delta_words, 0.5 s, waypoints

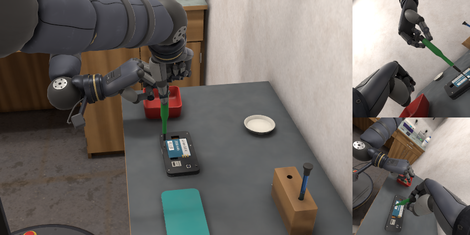R -25 466 777, 2 100 0, 6 0 100, 1, tips 15 36 124, 16 61 124, 7 45 63, -10 43 56, -22 42 51. L -30 528 894, 85 49 20, -51 86 5, 0, tips 21 -44 81, 17 -48 124, 6 -44 74, -10 -40 66, -23 -38 60. Base. Camera 1489, 0 56 83, 100 1 0

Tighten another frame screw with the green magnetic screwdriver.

R left 3 down 4 near 2 cw 26 close 1t502518493i504481492m500500500r500499500l501499501 L right 0t500500500i500500501m500500501r500500500l500500500 B500500500
